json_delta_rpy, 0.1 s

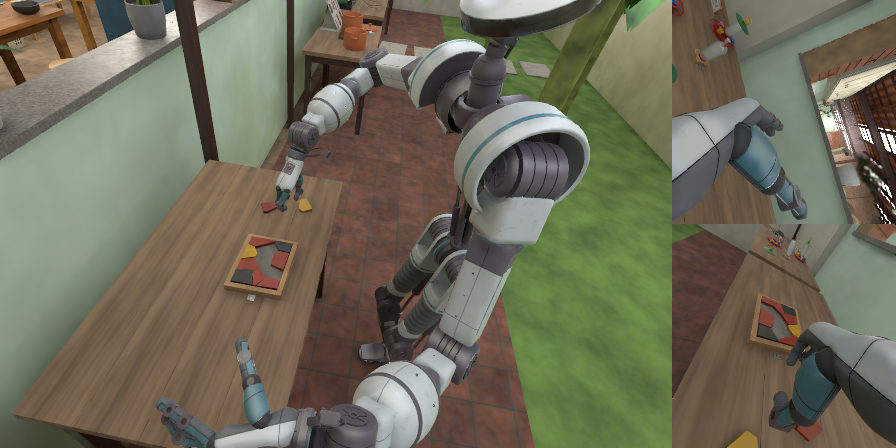R 461 -259 94, -1 0 -100, 59 81 -1, 31, tips 24 22 136, 24 94 137, 9 54 93. L 607 476 347, 59 -80 13, -80 -54 26, 119, tips 21 13 152, 30 -130 154, 6 -130 154. Base. Camera 474 748 949, -14 -72 -68, -99 11 9

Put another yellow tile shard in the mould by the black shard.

{"right": {"position": {"x": -7.0, "y": -11.0, "z": 0.1}, "rotation": {"roll": 0.0, "pitch": -0.2, "yaw": -6.3}}}
